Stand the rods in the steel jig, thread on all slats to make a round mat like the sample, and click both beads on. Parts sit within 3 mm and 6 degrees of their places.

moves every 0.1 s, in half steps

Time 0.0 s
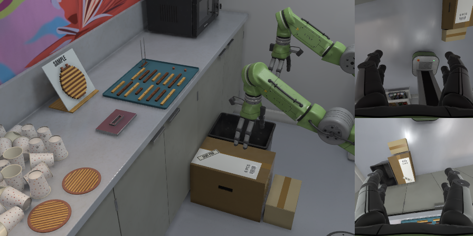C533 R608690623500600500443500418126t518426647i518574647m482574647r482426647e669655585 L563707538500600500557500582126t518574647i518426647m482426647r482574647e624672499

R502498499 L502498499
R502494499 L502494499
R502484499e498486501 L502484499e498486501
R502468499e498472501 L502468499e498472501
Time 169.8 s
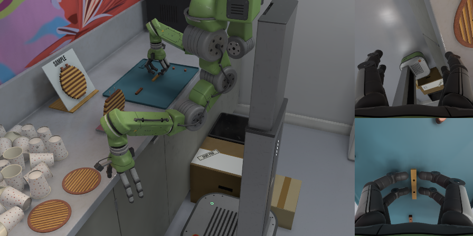C533 R469724700500600500592500460018t519483630i518517631m482517631r482483631e531668654 L449718486500600500441500580126t518574647i518426647m482426647r482574647e507678531

R502516499
R501514498
R502510499
hold
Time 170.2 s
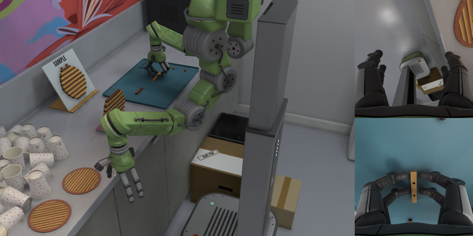C533 R469727700500600500592500460018t519483630i518517631m482517631r482483631e531669654 L449718486500600500441500580126t518574647i518426647m482426647r482574647e507678531

hold
Rt500504500i500497500m500497500r500503499
Rt500506500i500495500m500495500r500506499
Ri500495500m500495500
Rt500504500i500495500m500495500r500505500
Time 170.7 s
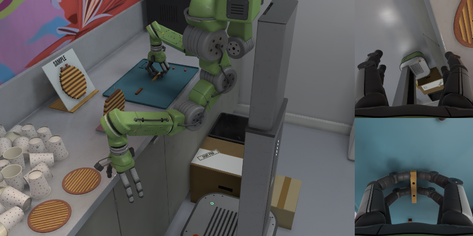C533 R469727700500600500591500460009t519488630i518513631m482513631r482487630e531669654 L449718486500600500441500580126t518574647i518426647m482426647r482574647e507678531

Rt500503500i500495500m500495500r500505500
Rt500498500i500499500m500495500r500505500
Rt500501498i500496497m500496497r500504497
Rt500502497i500494496m500494496r500506496
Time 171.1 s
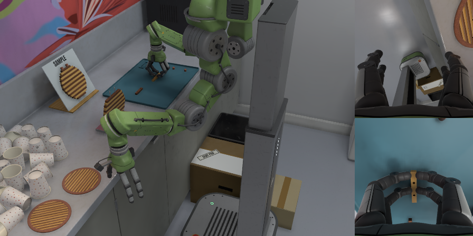C533 R469727700500600500591500460007t519488630i518511631m482511632r482488632e531669654 L449718486500600500441500580126t518574647i518426647m482426647r482574647e507678531

Rt500503498i500494496m500494495
Ri500493496m500493496r500507496
Rt500504498i500492496m500492495r500508495
Rm500491495r500509495
R500496500t500505497i500491494r500510494
R499476498t500506497i500490494m500490494
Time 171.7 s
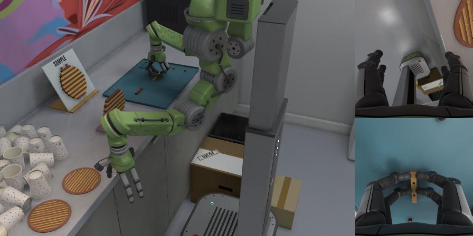C533 R469726700500600500591500460006t519488630i518511630m482511631r482488631e531669654 L449718486500600500441500580126t518574647i518426647m482426647r482574647e507678531

R497452489i500489493m500489493r500511493
R485440463
R472442435t500507495i500487492m500487492r500513492
R462448416
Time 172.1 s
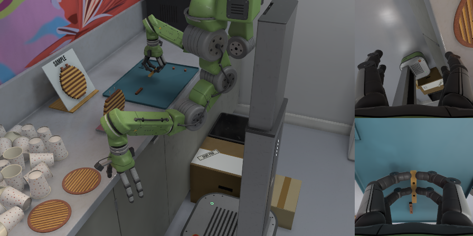C533 R465715691500600501592500460006t519488630i518511630m482511631r482488631e530665651 L449718486500600500441500580126t518574647i518426647m482426647r482574647e507678531

R460452411t500508495i500486491m500486491r500515491
R460454409
R462454409t500509494i500484490m500484490r500516490
R462454411
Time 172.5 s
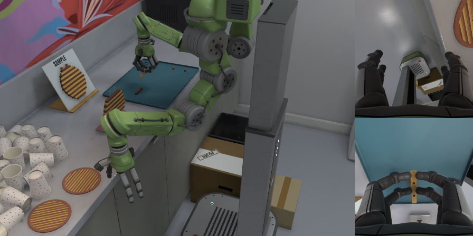C533 R456705672500600501591500460006t519488630i518511630m482511631r482488631e527662646 L449718486500600500441500580126t518574647i518426647m482426647r482574647e507678531

R460454411t500510493i500483489m500483489r500518489
R460454409
R460454409
R460454411
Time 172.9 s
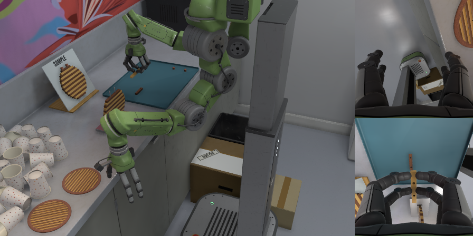C533 R447696653500600501591500460006t519488630i518511630m482511631r482488631e521656640 L449718486500600500441500580126t518574647i518426647m482426647r482574647e507678531

R462454411e466456472 Le500502500
R462454409e465452470 Le500504500
R462454411
R462456411
